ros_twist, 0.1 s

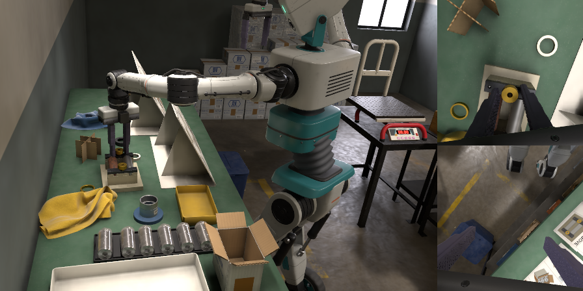R 420 -133 397, 0 0 -100, 0 100 0, 128. L 427 549 86, 0 0 -100, -16 -99 0, 39. Base. Camera -694 1315 769, 59 -68 -43, -72 -68 9

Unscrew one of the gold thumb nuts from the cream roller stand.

right_twist: {linear: {x: 0.000, y: 0.000, z: 0.000}, angular: {x: 0.00, y: 0.00, z: 0.00}}
right_gripper: {position: 0.128}
left_twist: {linear: {x: -0.003, y: -0.004, z: 0.001}, angular: {x: 0.02, y: 0.02, z: -2.18}}
left_gripper: {position: 0.039}
cmd_vel: {linear: {x: 0.000, y: 0.000}, angular: {z: 0.00}}
